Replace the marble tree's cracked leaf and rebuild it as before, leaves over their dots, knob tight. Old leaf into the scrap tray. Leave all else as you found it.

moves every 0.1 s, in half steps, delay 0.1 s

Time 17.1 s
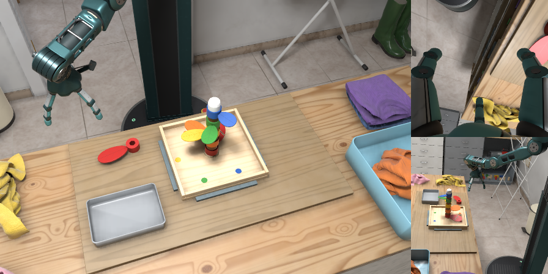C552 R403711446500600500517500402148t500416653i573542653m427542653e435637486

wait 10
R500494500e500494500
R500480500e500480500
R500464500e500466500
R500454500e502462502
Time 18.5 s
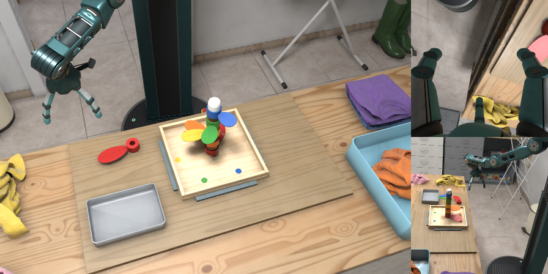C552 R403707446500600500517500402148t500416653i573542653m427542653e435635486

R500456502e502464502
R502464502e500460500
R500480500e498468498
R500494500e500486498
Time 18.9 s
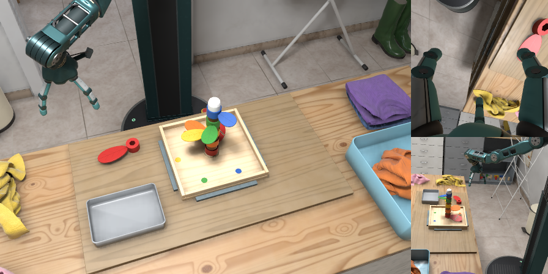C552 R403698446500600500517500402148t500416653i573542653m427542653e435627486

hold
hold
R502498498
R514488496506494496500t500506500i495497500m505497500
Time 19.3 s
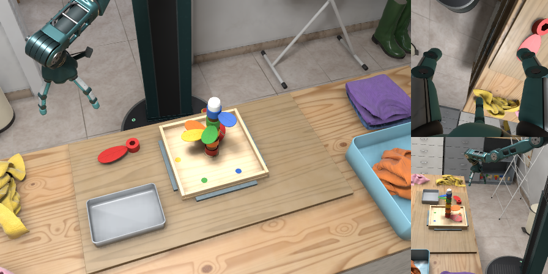C552 R403699446500600500517500401148t500416653i573542653m427542653e435625486

R530476491512486490500t500512500i490494500m510494500
R555464476516472489500t500511500i490494500m510494500
R577458465516460489500t500509500i491495500m509495500
R590458453510454488500t500506500i491495500m509495500
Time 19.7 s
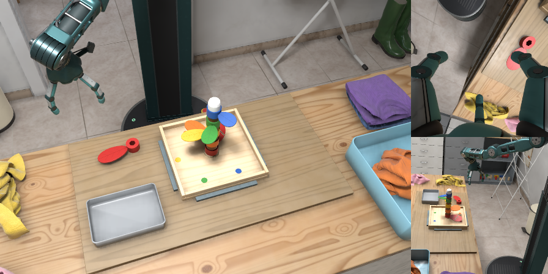C552 R411693443506599510532507406127t500428653i562536653m438536653e437618480

R594462445502452490500t500505500i491495500m509495500
R594468439496452494500t500505500i491495500m509495500
R594474441492454496500t500507500i491495500m509495500
R596474443492454496500t500508500i490494500m510494500
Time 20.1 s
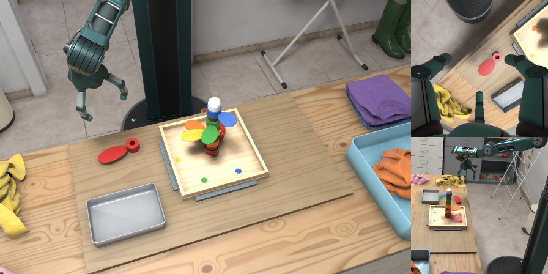C552 R432685431507599514564506423106t500435653i552530653m448530653e450611472

R600476449492452496500t500508500i490494500m510494500
R602474455492452496500t500508499i490494498m510494498
R605474463492452498500t500508500i490494493m510494493
R609472470494452498500t500508500i490494488m510494488
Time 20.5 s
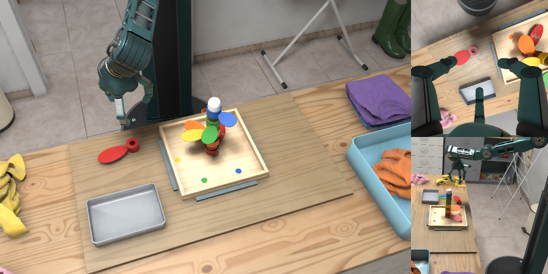C552 R453679420506599510587500451080t500445652i539523652m461523652e464612471

R611474478494452498500t500510499i489494486m511494486
R609472486494452500500t500512493i496498493m504498493
R610474494496452500500t500512489i497498495m503498495
R612472500496452500500t500512486i498499498m502499498
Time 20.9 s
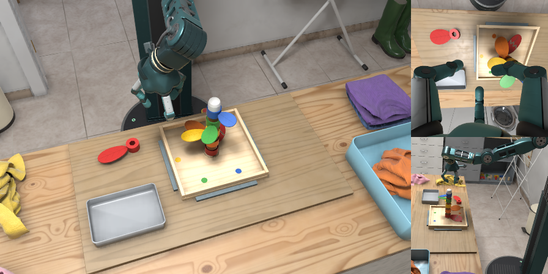C552 R478673416503600508599498486054t500459648i528516638m472516638e479615473

R610472506494454500500t500509494i496498497m504498497
R606474513494456502500t500508500i488493494m512493494
R595478517494458502500t500497502i500500501m501500500
R570486516492468500500t500499497i503502502m497502502
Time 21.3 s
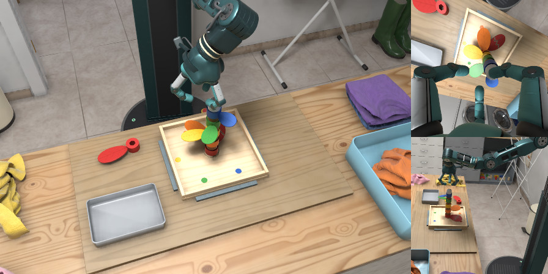C552 R501668418499600504598500521035t500471641i521512634m479512634e493618479

R544494515492480498500
R520498509
R504500502498498498500t500501499
hold
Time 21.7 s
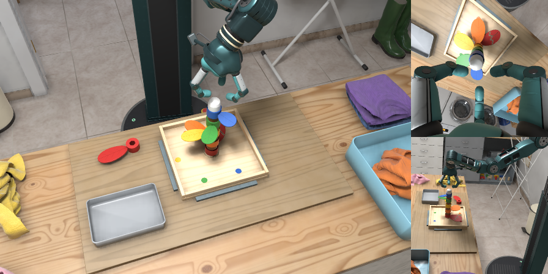C552 R510666420500600500594500533044t500469637i526515637m474515637e498623484

hold
hold
R494518500500506500500
R490536500500512500500
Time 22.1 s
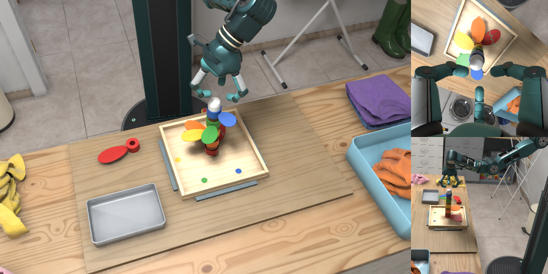C552 R509667420500600499594500533044t500470637i526515637m474515637e498623484

R488544500502516500500
R488538498500514500500
R492526498500512500500
R498516500500512500500
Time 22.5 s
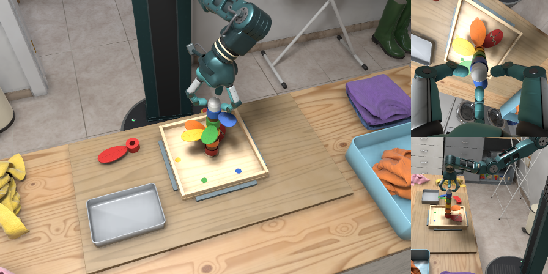C552 R507675420500600500597500523044t500470637i526515637m474515637e497623484

R500514500
R500516500
R500512500
hold
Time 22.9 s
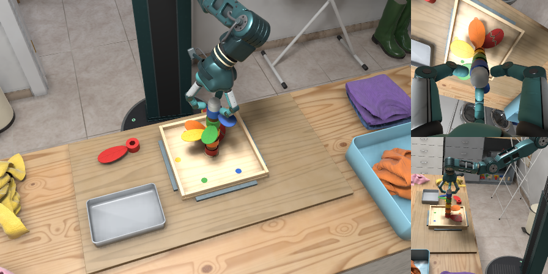C552 R507679420500600500598500519044t500470637i526515637m474515637e497622483

hold
hold
Rt500506500i495497500m505497500
hold
hold
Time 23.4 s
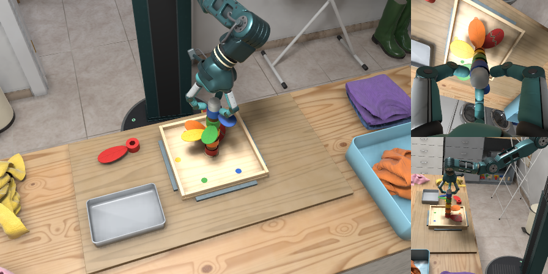C552 R507679420500600500598500519039t500473637i524514637m476514637e497622483

Rt500503500i495497500m505497500
Rt500498500i495497500m505497500
Ri500500499
Rt500500499i499499499m501500499
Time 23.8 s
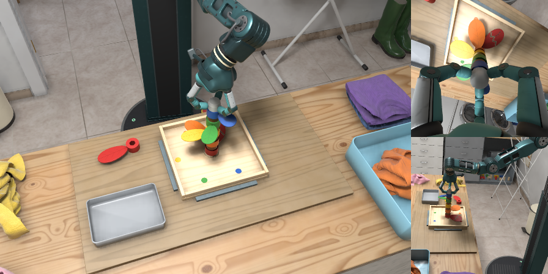C552 R507679420500600500598500519031t500474637i521512638m481511637e497622483

Rt500508496i490494494m509495494
R498500500t500515492i481489487m517490487
Rt500514492i481489486m518490487
Rt500511494i483490488m516491489
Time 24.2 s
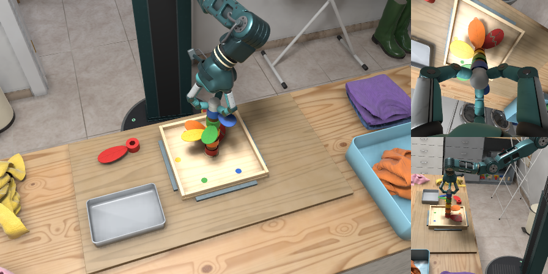C552 R507679420500600500598500519027t500477636i520511636m482510636e497623483

hold
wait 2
R498498498500492500500
R498498498500478500500
R500498498500454500500t500512493i482490487m517491488
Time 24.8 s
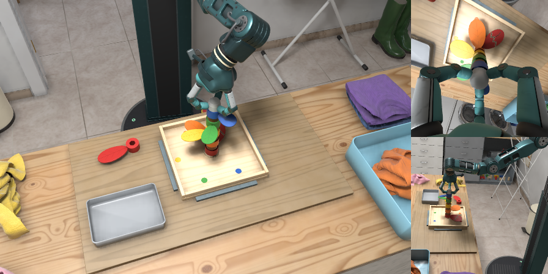C552 R507679420500600500597500523027t500477636i520511636m483510636e497623483

R500498500500434500500t500513491i480489484m519489485
R500498500500424500500t500513492i480489485m518490486
R498498498500422500500t500511494i483490488m516491489
R498498498500422500500t500512493i481490487m517491488
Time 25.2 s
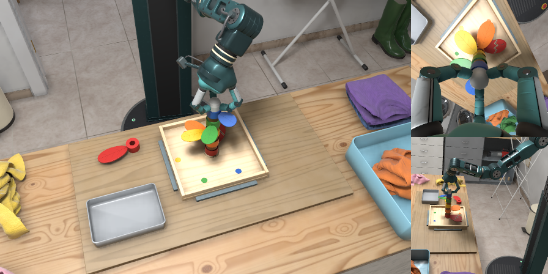C552 R507679420500600501575500566027t500477636i520511636m483510636e494632489

R498498500500424500500t500513491i479489484m519490485
R500498500500424498500t500513492i480489485m518490486
R500498498500424498500t500511493i482491487m516491488
R500498498500424500500i481490486m517491487
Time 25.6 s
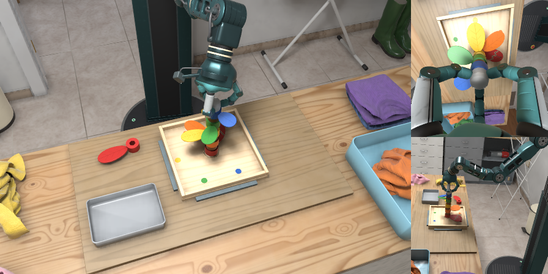C552 R507679420500600501527499596027t500477636i520511637m482510636e489639495

R500498498500428500500t500513492i479489484m519490485
R500498498498454500500t500515490i477488482m521489483
Rt500516490i476487481m522488482
Ri476487481m522488482
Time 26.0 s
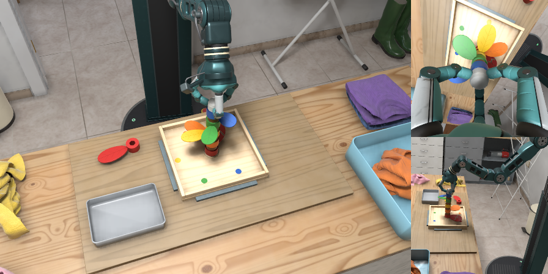C552 R507679420500600499486501599027t500477636i519511636m482510636e484642497

Ri476487481m522488482
Rt500512492i481490486m517491487
Rt500504497i493496496m507496496
R500498498502504500500t500499500i500500501m500500501
R500498498502516500500i501501500m499501500
R500498500500534500500t500498500i502501500m499501500
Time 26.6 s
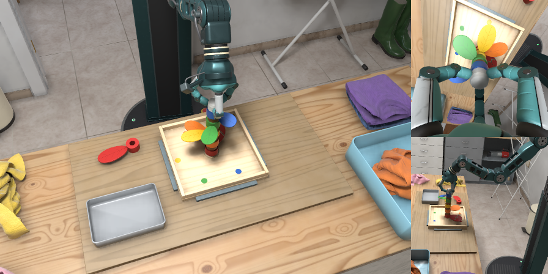C552 R507679420500600500488500599029t500476636i520512637m481511637e484642497

R502502500502570500500t500497500i502501499m499501499
R502502502502602500500
R502500500500618500500t500499500m500500499
R500500500500620500500m500500499
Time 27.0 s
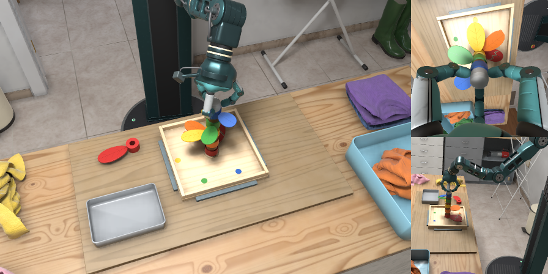C552 R507679420500600500544500590034t500473636i522513637m479512637e489639495

R500500500500618500500t500501500m498501500
R500500498500614502500
R500498498500594502500
R498498500500572500500
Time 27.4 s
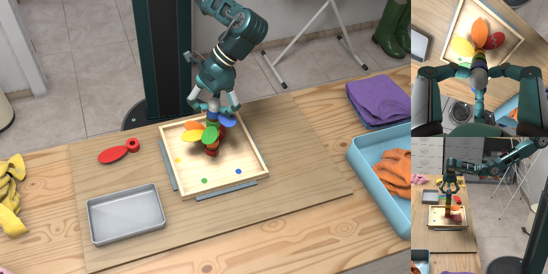C552 R507679419500600500597500525035t500474636i523513637m478513636e496626485

R500500500500560500500
R500500500500554500500
R500500500500534500500
R500500502502512500500
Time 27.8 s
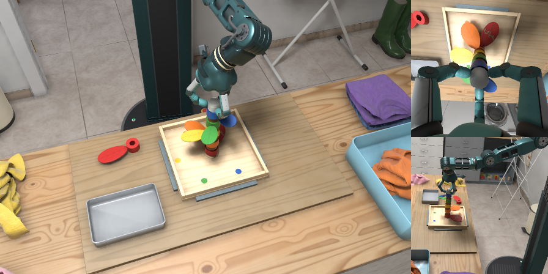C552 R507679419500600500598500482035t500474636i523513637m478513636e498611477

hold
R500500500500500498500
hold
R498500500500500500500
